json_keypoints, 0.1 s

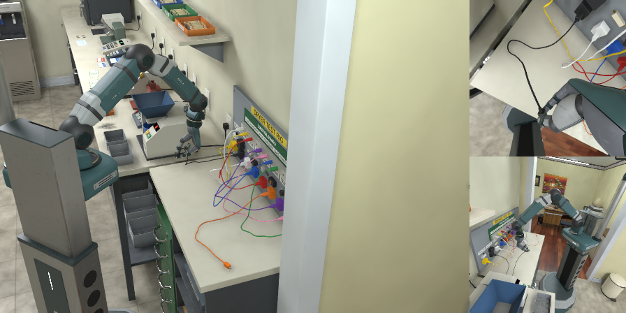R 505 -84 984, -60 51 -62, 33 -55 -77, 1, tips 15 36 124, 16 59 126, 7 45 63. Base. Camera -946 -1194 2007, 75 44 -50, 50 -86 0
{"arm": {"points": [577.5, -144.6, 1058.4, 502.0, -78.3, 992.0, 508.9, -89.6, 976.1], "thumb": [15.4, 36.1, 123.9], "index": [15.9, 58.6, 125.9], "middle": [6.5, 45.0, 63.0]}, "base": [0.0, 0.0, 0.000]}

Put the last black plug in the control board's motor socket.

{"arm": {"points": [582.6, -151.9, 1075.2, 500.6, -99.6, 1004.1, 510.6, -108.2, 989.1], "thumb": [17.4, 53.6, 117.4], "index": [19.1, 39.1, 118.4], "middle": [6.5, 45.0, 62.9]}}
